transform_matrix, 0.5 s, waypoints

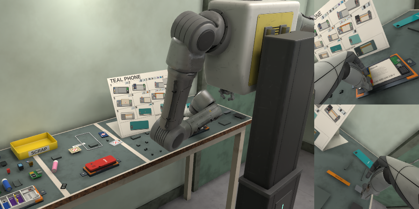R 424 -466 98, 0 0 -100, 100 -4 0, 8, tips 17 33 123, 18 68 124, 7 47 80, -11 44 71. L 398 -118 22, 1 -11 -99, -99 -11 0, 0, tips 18 -41 123, 19 -61 124, 7 -47 75, -11 -45 67. Base. Camera -518 901 697, 69 -62 -37, -66 -75 2
right matrix: 0.042 0.999 -0.003 0.424 0.999 -0.042 -0.001 -0.466 -0.001 -0.003 -1.000 0.098; gripper: 0.008; thumb: 0.017 0.033 0.123; index: 0.018 0.068 0.124; middle: 0.007 0.047 0.080; ring: -0.011 0.044 0.071
left matrix: 0.111 -0.994 0.008 0.398 -0.988 -0.111 -0.107 -0.118 0.107 0.004 -0.994 0.022; gripper: 0.000; thumb: 0.018 -0.041 0.123; index: 0.019 -0.061 0.124; middle: 0.007 -0.047 0.075; ring: -0.011 -0.045 0.067
base: 0.000 0.000 0.000

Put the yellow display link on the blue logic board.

right matrix: 0.042 0.999 -0.003 0.424 0.999 -0.042 -0.001 -0.466 -0.002 -0.003 -1.000 0.098; thumb: 0.016 0.033 0.123
left matrix: 0.110 -0.994 0.009 0.398 -0.988 -0.110 -0.108 -0.117 0.108 0.003 -0.994 0.019; middle: 0.007 -0.047 0.074
